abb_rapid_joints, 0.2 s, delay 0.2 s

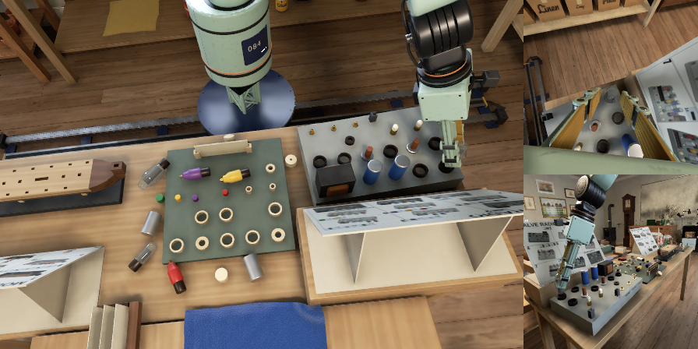R joints 8 37 105 38 21 -68, 909 -46 143, 39 17 -91, 44 -90 2, 52. Torso joints 11. Base. Camera 963 -644 880, -39 27 -88, 68 73 -8
MoveAbsJ [7.8,37.1,104.6,38.3,20.7,-68.3], vmax, fine, tool0;
g_MoveTo 52.2;
Set_torso [11.4];
Set_base [0.0,0.0,0.0];

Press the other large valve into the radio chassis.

MoveAbsJ [10.1,32.1,106.3,33.4,24.0,-66.8], vmax, fine, tool0;
g_MoveTo 55.2;
